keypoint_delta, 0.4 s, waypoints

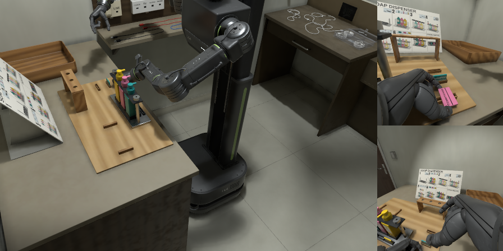R -378 638 1372, 34 75 -57, -86 0 -52, 35, tips 13 7 105, 13 72 106, 5 36 62, -9 34 55, -18 33 50. L -307 873 1306, -37 70 62, 86 0 52, 26, tips 13 -12 105, 13 -65 105, 5 -37 57, -8 -34 52, -18 -34 47. Base. Camera 1698, 3 66 75, 100 -4 0

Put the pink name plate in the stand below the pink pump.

R500500500504500502496500498t500500500i500500500m500500499r500500500l500500499 L495478504508514483530514502t500493500i501508499m500500498r500500498l500500498 B500500500
